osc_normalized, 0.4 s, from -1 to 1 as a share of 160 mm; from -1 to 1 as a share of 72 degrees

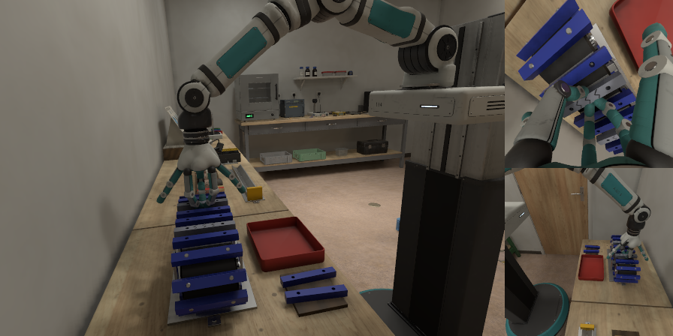R 735 49 153, 0 0 -100, 5 100 0, 15, tips 0 -14 145, 105 -34 136, 8 14 146, -9 14 145, -104 -33 137. Base. Camera 763 703 407, -23 -94 -26, -97 25 -4

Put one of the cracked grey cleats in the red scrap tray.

[-0.128, -0.009, 0.237, -0.053, -0.016, 0.046, 1.00, 0.000, 0.000, 0.000, -0.050, 0.014, 0.027, -0.001, -0.006, 0.000, 0.000, 0.000, 0.000, 0.014, 0.004, 0.005, 0.002, 0.000, 0.000]
